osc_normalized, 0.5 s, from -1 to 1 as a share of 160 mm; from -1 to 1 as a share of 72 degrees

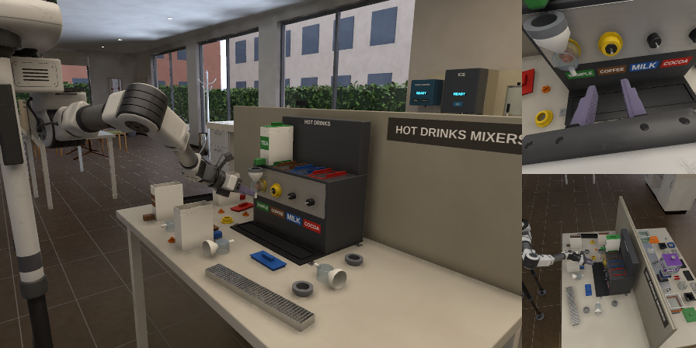R 768 -138 920, 88 -5 -47, 1 -99 12, 36. Base. Camera 91 -1110 1246, 59 78 -21, 80 -60 0

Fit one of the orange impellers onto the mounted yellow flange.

[0.118, 0.737, -0.161, -0.017, 0.370, -0.049, 0.34, 0.000, 0.000, 0.000]
